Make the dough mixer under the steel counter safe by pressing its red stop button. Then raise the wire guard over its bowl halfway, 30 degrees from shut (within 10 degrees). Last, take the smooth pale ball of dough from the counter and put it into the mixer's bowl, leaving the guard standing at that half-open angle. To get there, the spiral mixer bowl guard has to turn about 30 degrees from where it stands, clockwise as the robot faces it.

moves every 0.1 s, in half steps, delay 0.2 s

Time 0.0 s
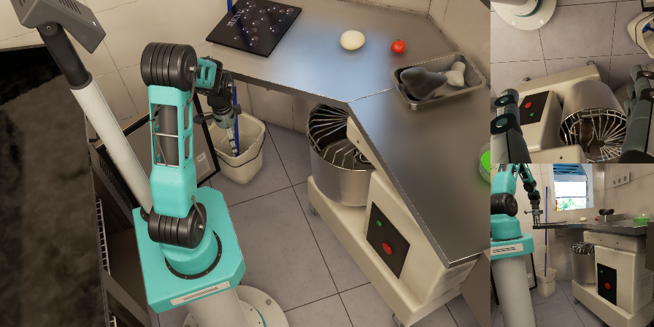C553 R446776486500600501472499596106t500436622i519562623m500562623r481562623

hold
R509510495500500498500t500503500i500496500m500496500r500496500
R524526487500500496500t500507500i500493500m500493500r500493500
R541544476503500494500t500510500i500490500m500490500r500490500
R554560468503498492500t500511499i500490499m500490499r500490499
R562570463503498490500t500510499i500489499m500489499r500489499
R567572461503498490500t500508500i500489500m500489500r500489500
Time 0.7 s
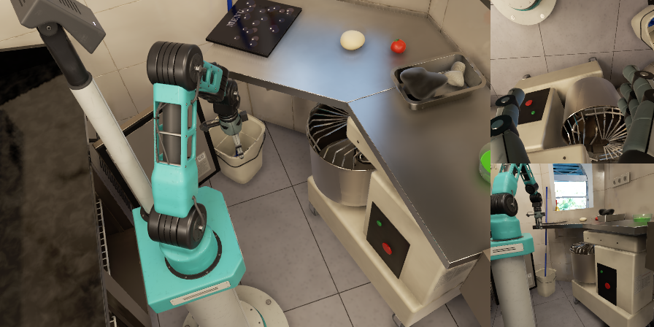C553 R454784481504600502471499596092t500445622i519552624m500552624r481552624

R567574459503500490500t500506500i500489500m500489500r500489500
R567574459503500490500t500505500i500489500m500489500r500489500
R567574459503498490500t500506500i500488500m500488500r500488500
R567572461503498490500t500508499i500495500m500495500r500495500
R565572461503498488500t500509499i500495500m500495500r500495500
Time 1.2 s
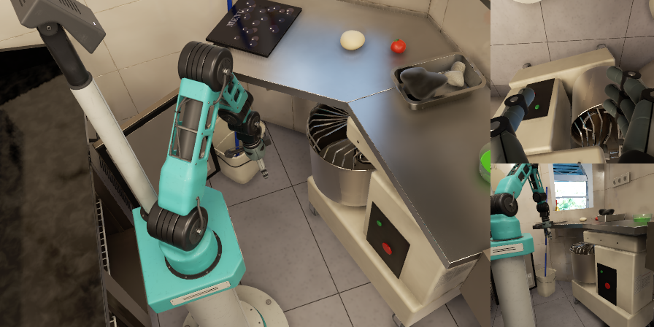C553 R474806470513599505470499595065t500455622i519535623m500535623r481535623

R565574461503498488500t500510500i500496500m500496500r500496500
R565574461503500490500t500510500
R567574461503500490500t500503500i500497500m500497500r500497500
R567574459503498488500t500515498i500490499m500490499r500490499
R567574461503498488500t500501500i500499500m500499500r500499500
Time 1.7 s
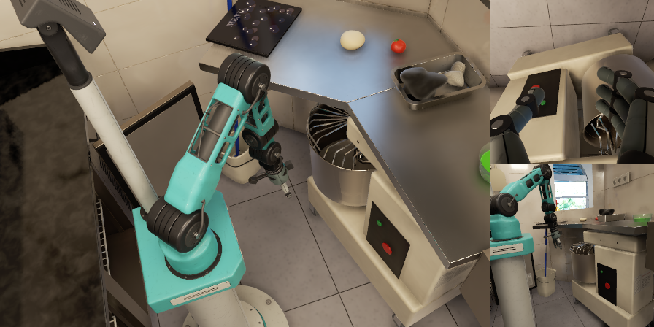C553 R490823461521597508469499595050t500465622i519530623m500530623r481530623

R567574461503500490500t500505500i500499500m500499500r500499500
R567572461503500490500t500498500i500504500m500504500r500504500
R567572461503498490500t500499500i500503500m500503500r500503500
R567574461505498489500
R567574461505498489500
